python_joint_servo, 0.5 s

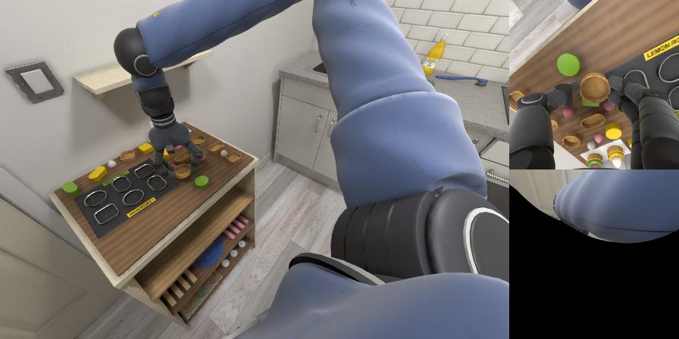R joints 120 37 -119 122 -70 14 105, 649 -179 79, 1 -1 -100, 41 91 -1, 47, tips 0 -36 176, 15 33 178, -15 35 178. Torso joints 607. Base. Camera 119 -57 564, 54 -45 -71, -64 -77 0
arm.servo_j([2.103, 0.650, -2.083, 2.126, -1.219, 0.252, 1.840])
arm.gripper.move(0.047)
arm.move_thumb(0.000, -0.036, 0.176)
arm.move_index(0.015, 0.033, 0.178)
arm.move_middle(-0.015, 0.035, 0.178)
torso.move(0.607)
base.move(0.000, 0.000, 0.000)

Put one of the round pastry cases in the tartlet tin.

arm.servo_j([2.056, 0.436, -2.024, 2.015, -1.174, 0.276, 1.777])
arm.gripper.move(0.033)
arm.move_thumb(0.000, -0.024, 0.174)
arm.move_index(0.015, 0.026, 0.176)
arm.move_middle(-0.015, 0.027, 0.176)
